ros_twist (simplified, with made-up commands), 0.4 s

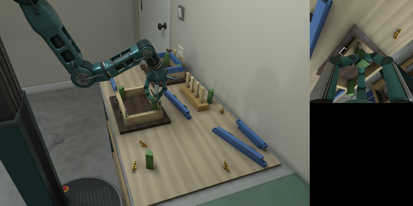R 481 -37 136, -14 -7 -99, -96 -22 15, 17, tips 0 -15 151, 15 9 151, -16 9 152. Base. Camera 216 -878 709, 25 79 -56, 95 -31 -2

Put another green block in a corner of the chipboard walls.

twist: {linear: {x: 0.000, y: 0.000, z: -0.010}, angular: {x: 0.00, y: 0.00, z: 0.00}}
gripper: {position: 0.017}
thumb: {thumb_x: -0.003, thumb_y: -0.004, thumb_z: 0.004}
index: {index_x: 0.000, index_y: 0.001, index_z: 0.002}
middle: {middle_x: 0.003, middle_y: 0.000, middle_z: 0.000}
cmd_vel: {linear: {x: 0.000, y: 0.000}, angular: {z: 0.000}}
